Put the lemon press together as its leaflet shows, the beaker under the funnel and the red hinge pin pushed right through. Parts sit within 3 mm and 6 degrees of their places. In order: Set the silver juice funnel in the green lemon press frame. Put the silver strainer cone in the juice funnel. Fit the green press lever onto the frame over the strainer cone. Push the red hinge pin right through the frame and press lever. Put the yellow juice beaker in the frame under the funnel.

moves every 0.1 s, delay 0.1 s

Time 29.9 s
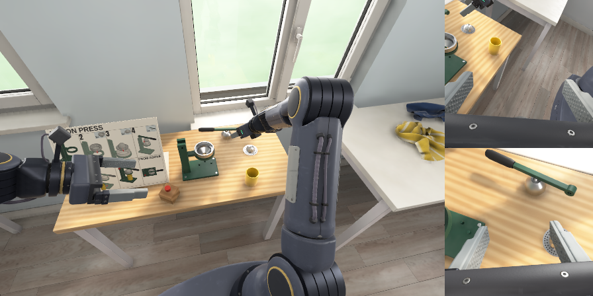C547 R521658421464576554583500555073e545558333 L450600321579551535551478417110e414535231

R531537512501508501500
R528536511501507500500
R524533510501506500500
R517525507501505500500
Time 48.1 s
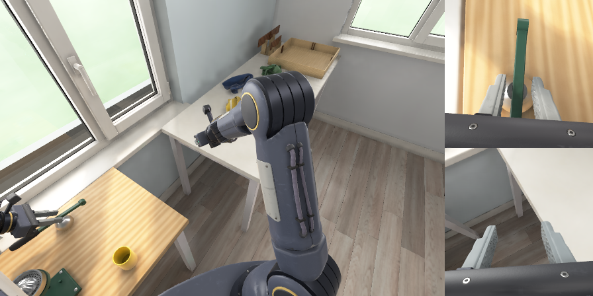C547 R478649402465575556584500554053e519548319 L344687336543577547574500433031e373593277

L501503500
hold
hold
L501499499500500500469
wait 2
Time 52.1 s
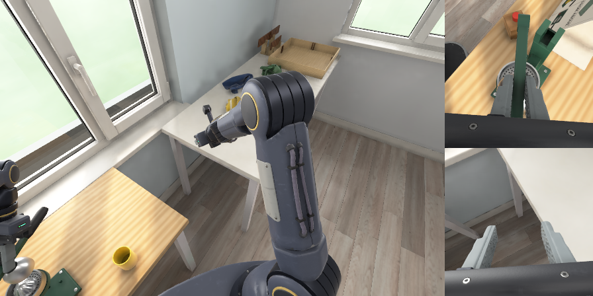C547 R478649402465575556584500554053e519548319 L366640279489577437402500518014e401546262

L493502482500528500500
L495502486500523500500
L497501490500517500500
L499500494500510500500
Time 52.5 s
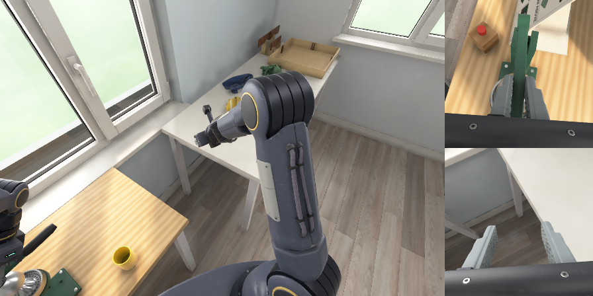C547 R478649402465575556584500554053e519548320 L363642273468577445414500551014e404542254

L500500498500505500500
hold
L502499500
hold
hold
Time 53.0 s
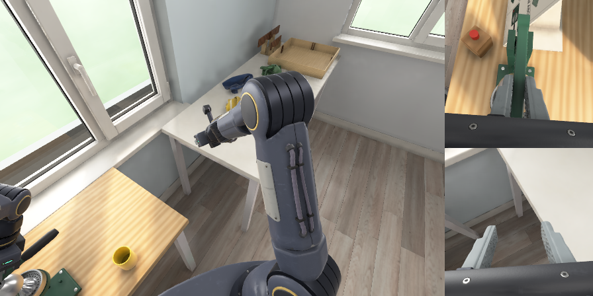C547 R478649402465575556584500554053e519548320 L363643273466577446416500554014e405542253

hold
L501499500
L502500501
L503502502
L504503503
L504505503
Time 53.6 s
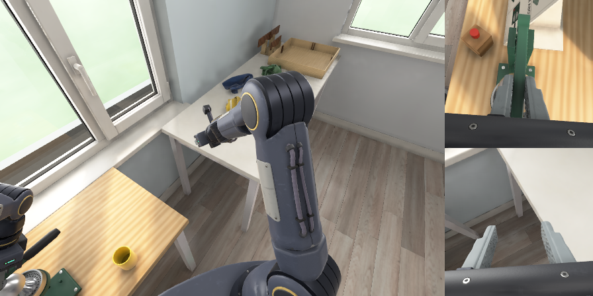C547 R478649402465575556584500554053e519548320 L363644274466577446416500554014e404542255

L504506503
L503505502
L502503501
L502502500
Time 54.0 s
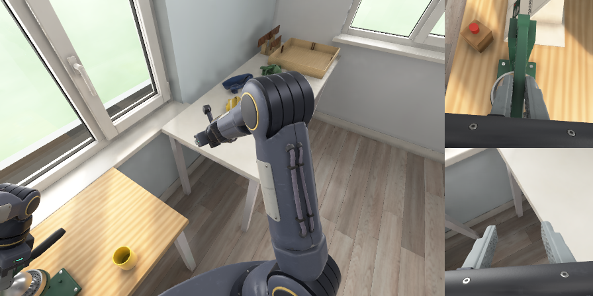C547 R478649402465575556584500554053e519548320 L364647275465577446416500554014e403543257

L501501499
hold
hold
hold
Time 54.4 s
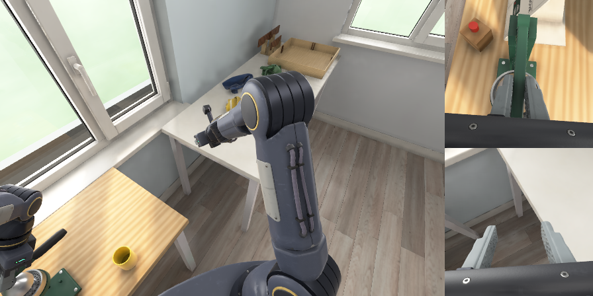C547 R478649402465575556584500554053e519548320 L364648275466577446416500554014e403544258

L501500500
L501502500
L501505500
L502508499
L502509499
